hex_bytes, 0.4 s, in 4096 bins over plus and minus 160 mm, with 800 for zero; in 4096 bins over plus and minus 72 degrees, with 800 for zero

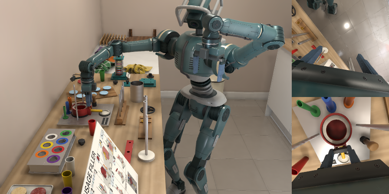R -309 739 1465, 0 100 1, 2 -1 100, 43. L 253 437 1125, 0 100 0, 68 0 -73, 110. Base. Camera 826, 0 43 90, 100 -1 0

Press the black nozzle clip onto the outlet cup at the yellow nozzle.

7E77FE84D80A852801B44800800800800800800000800800800
